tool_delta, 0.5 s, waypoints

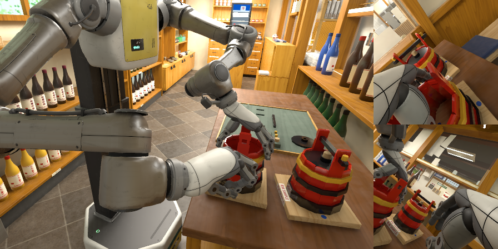R 116 298 346, 62 75 23, 70 -66 27, 21, tips 16 32 134, 26 69 136, 7 69 136, -11 43 71. L 175 340 549, 1 100 2, -95 0 32, 104, tips 8 19 128, 26 -124 129, 6 -124 130, -11 -124 127. Base. Camera 1267, 2 43 90, 100 -4 0

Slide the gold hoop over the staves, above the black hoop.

R500500500500500500501t500500500i500500500r500500500 L500500500500500500500t499513493i498488489m500489490r500491491 B500500500
